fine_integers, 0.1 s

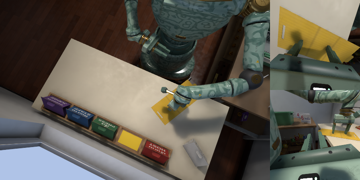R 291 -60 89, 34 94 -3, 92 -32 22, 24. L 524 50 14, 1 1 -100, -89 45 0, 80. Base. Camera 749 -118 1062, -22 -5 -97, -25 97 0
29071,-6001,8939,-13975,-12402,-15953,2376,52350,5010,1364,-16444,26619,123,7976,0,0,0

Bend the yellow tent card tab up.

29117,-5270,8523,-14098,-12665,-16044,2376,51406,4027,1018,-17053,26306,303,7964,-6,10,4
